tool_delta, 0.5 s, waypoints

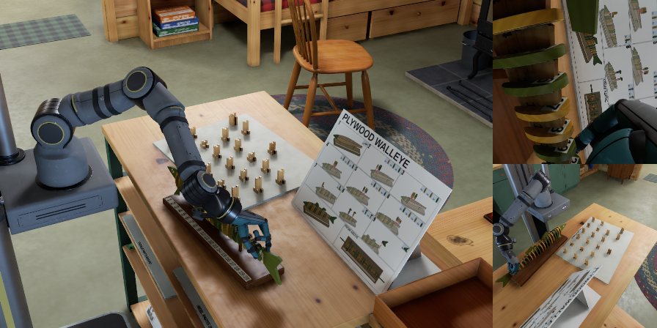R 36 978 1169, 31 83 -46, 83 0 55, 11, tips 13 22 104, 13 55 105, 5 38 53. Base. Camera 1059, 0 53 85, 100 0 0

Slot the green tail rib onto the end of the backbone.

R503500504500500500502t499498500i500502500m500500500 B500500500
